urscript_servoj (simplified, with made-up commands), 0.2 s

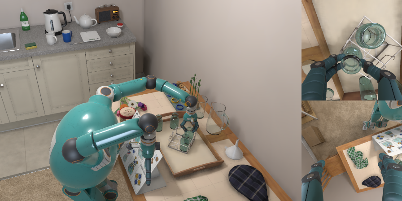R joints 50 146 -12 93 -36 108 96, 283 -428 505, 0 0 -100, 0 100 0, 126, tips 0 -75 146, 12 74 147, -12 74 147. L joints 99 55 -76 75 -90 82 -137, 606 209 121, 5 -1 -100, -100 -1 -5, 31, tips 0 25 145, 12 -22 146, -12 -24 146. Torso joints 430. Base. Camera 216 -1258 1454, 7 80 -59, 100 -7 2
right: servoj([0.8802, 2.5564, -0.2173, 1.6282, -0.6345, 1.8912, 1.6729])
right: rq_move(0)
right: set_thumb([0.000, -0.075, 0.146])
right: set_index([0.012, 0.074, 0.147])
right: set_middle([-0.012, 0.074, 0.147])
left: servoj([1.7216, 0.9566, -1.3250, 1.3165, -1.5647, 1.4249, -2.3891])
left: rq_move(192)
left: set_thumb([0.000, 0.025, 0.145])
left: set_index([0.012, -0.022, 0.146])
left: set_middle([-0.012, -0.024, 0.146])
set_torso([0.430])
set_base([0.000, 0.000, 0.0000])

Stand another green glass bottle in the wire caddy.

right: servoj([0.8774, 2.5562, -0.2157, 1.6275, -0.6344, 1.8906, 1.6731])
left: servoj([1.7115, 0.9524, -1.3276, 1.3132, -1.5709, 1.4125, -2.3897])
left: rq_move(223)
left: set_thumb([0.000, 0.012, 0.141])
left: set_index([0.012, -0.011, 0.143])
left: set_middle([-0.012, -0.013, 0.143])
set_base([0.000, 0.000, -0.0002])
